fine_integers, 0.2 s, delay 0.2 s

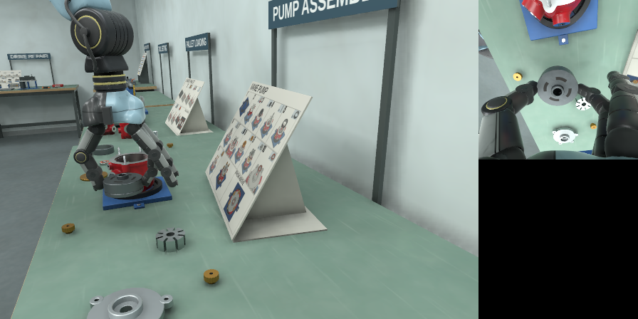R 508 -344 104, 1 -1 -100, 95 -30 1, 69, tips 0 -49 176, 30 98 176, 0 44 178, -30 99 175. Base. Camera 437 -1064 338, 40 87 -28, 90 -42 -2
50798,-34428,10444,25185,18541,73,6924,0,-4881,17591,3034,9815,17552,0,4373,17796,-3034,9859,17522,0,0,0

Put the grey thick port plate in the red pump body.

52988,-25156,16095,26949,15886,232,5447,0,-2603,17198,3034,9806,17559,0,903,16878,-3034,9850,17529,-19,0,-2
